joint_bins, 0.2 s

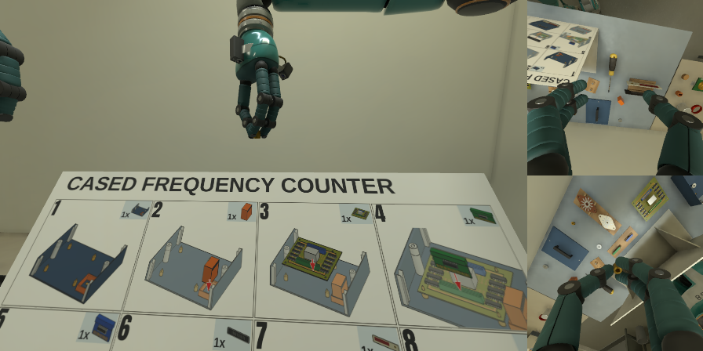R joints 111 47 -72 76 -73 103 33, 505 -107 331, 0 1 -100, -92 -38 0, 1, tips 0 -10 145, 12 9 147, -12 7 146. L joints 124 70 -93 99 -61 92 127, 437 212 332, 0 1 -100, 26 97 1, 79, tips 0 49 145, 12 -47 147, -12 -47 147. Torso joints 482. Base. Camera 196 -27 281, 95 -29 -11, -29 -96 0

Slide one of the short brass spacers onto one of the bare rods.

128 128 128 128 128 128 128 0 128 128 128 128 128 128 128 128 128 128 128 128 128 128 128 128 161 128 128 128 128 128 128 128 128 128 128 126 135 114
